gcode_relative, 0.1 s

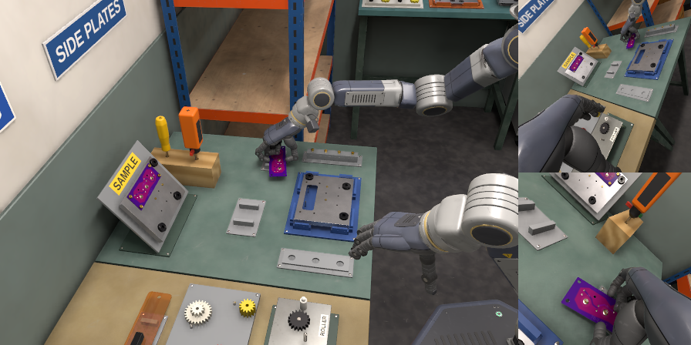R 621 -371 16, 3 4 -100, 100 -7 2, 26, tips 16 18 107, 16 76 108, 6 44 69, -10 41 63, -21 39 57. L 481 220 252, 0 0 -100, -62 78 0, 96, tips 15 12 123, 21 -106 124, 4 -106 125, -13 -107 122, -28 -104 102. Base. Camera 702 708 864, -2 -78 -63, -100 7 -6

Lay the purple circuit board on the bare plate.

T1 G91 G1 X-1.1 Y2.5 Z8.1 A-0.2 B0.2 C-0.3 S23.3
